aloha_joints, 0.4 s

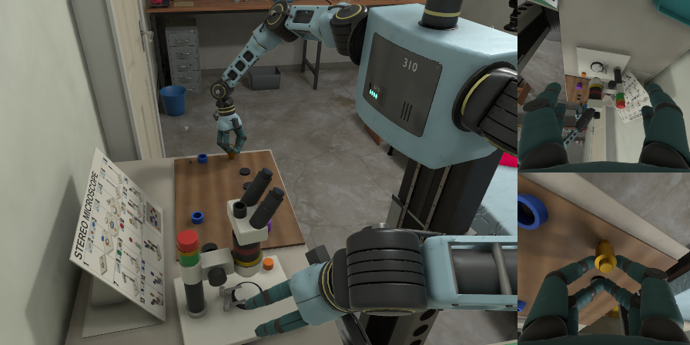R joints 66 81 -121 67 -51 50 -53, 280 -556 61, -8 25 -97, -95 -30 0, 19, tips 19 -15 130, 19 20 131, -19 4 128, -19 -5 128. L joints 114 79 -118 107 -58 68 25, 444 273 347, 6 -54 -84, 99 12 0, 112, tips 19 66 131, 19 -66 131, -19 -66 131, -19 66 131. Torso joints 856. Base. Camera 623 567 811, -29 -75 -59, -93 36 1
[1.983, 1.387, -2.061, 1.863, -1.005, 1.183, 0.442, 1.00, 0.019, 0.066, 0.131, 0.019, -0.066, 0.131, -0.019, -0.066, 0.131, -0.019, 0.066, 0.131, 1.151, 1.411, -2.118, 1.166, -0.890, 0.874, -0.920, 0.17, 0.019, -0.015, 0.130, 0.019, 0.020, 0.131, -0.019, 0.004, 0.128, -0.019, -0.005, 0.128, 0.856, 0.000, 0.000, 0.000]

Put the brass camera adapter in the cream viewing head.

[1.983, 1.388, -2.061, 1.864, -1.005, 1.183, 0.442, 1.00, 0.019, 0.066, 0.131, 0.019, -0.066, 0.131, -0.019, -0.066, 0.131, -0.019, 0.066, 0.131, 1.201, 1.464, -2.104, 1.231, -0.968, 0.904, -0.874, 0.04, 0.019, 0.016, 0.111, 0.019, -0.028, 0.096, -0.019, -0.030, 0.098, -0.019, 0.029, 0.098, 0.856, 0.000, 0.000, 0.000]
